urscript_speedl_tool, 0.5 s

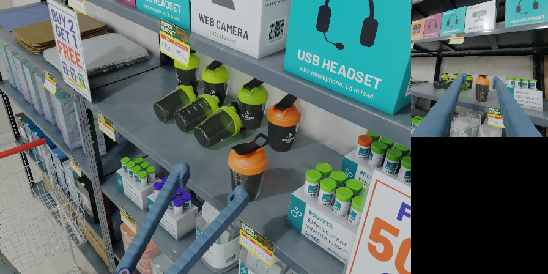R 8 585 672, 50 -18 85, 86 4 -50, 114. Camera 708, 0 57 82, 100 0 0

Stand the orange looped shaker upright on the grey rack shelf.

halt
